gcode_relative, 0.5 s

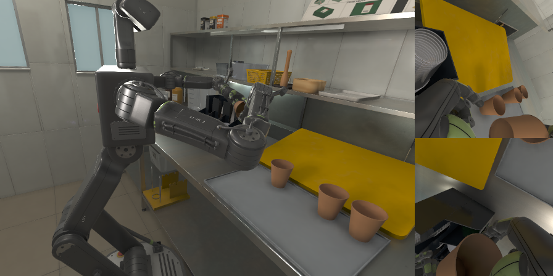R 507 -16 288, 9 99 -6, 24 -8 -97, 87, tips 15 -6 125, 24 97 125, 7 96 125, -10 40 63, -21 40 57. L 547 125 297, -32 -93 -17, -88 22 42, 51, tips 15 -2 124, 15 -91 126, 6 -43 74, -10 -41 66, -22 -39 60. Base. Camera 23 -849 512, 33 87 -36, 94 -33 6

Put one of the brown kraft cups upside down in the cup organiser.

T1 G91 G1 X0.0 Y0.0 Z0.0 A0.0 B0.0 C0.0 S86.1
T2 G91 G1 X-14.2 Y-24.6 Z-9.5 A-1.5 B0.4 C2.8 S50.8
